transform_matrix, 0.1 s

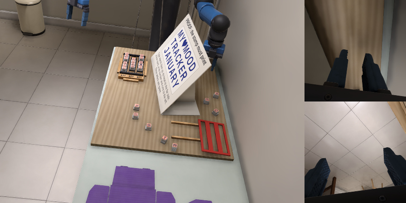R 417 -349 126, 25 -7 -97, 26 97 0, 94. L 458 374 103, -1 3 -100, -2 100 3, 28. Base. Camera 1617 379 839, -73 -16 -67, -31 94 12
right matrix: -0.933 0.261 0.248 0.417 0.253 0.965 -0.065 -0.349 -0.257 0.002 -0.967 0.126; gripper: 0.094
left matrix: -1.000 -0.020 -0.011 0.458 -0.020 0.999 0.030 0.374 0.011 0.030 -0.999 0.103; gripper: 0.028
base: 0.000 0.000 0.000

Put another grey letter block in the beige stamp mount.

right matrix: -0.932 0.263 0.248 0.418 0.255 0.965 -0.064 -0.349 -0.256 0.003 -0.967 0.126
left matrix: -0.999 -0.038 -0.002 0.509 -0.038 0.999 0.022 0.410 0.001 0.022 -1.000 0.101
